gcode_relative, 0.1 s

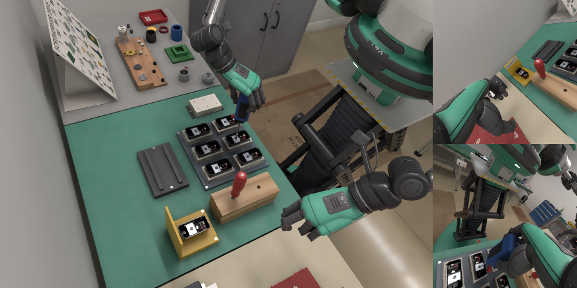R 373 -127 995, -12 5 -99, -71 69 12, 36, tips 12 21 124, 22 71 125, 4 73 125, -14 66 122, -27 67 109. L 444 238 1011, -1 -3 -100, -97 26 0, 54, tips 15 -12 124, 23 -81 125, 6 -81 126, -10 -40 66, -21 -40 59. Base. Camera 775 337 1584, -35 -49 -80, -89 45 11

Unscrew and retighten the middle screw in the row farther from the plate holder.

T1 G91 G1 X0.0 Y0.0 Z0.0 A0.2 B0.0 C8.2 S20.5
T2 G91 G1 X0.0 Y0.0 Z0.0 A0.0 B0.0 C0.0 S53.9
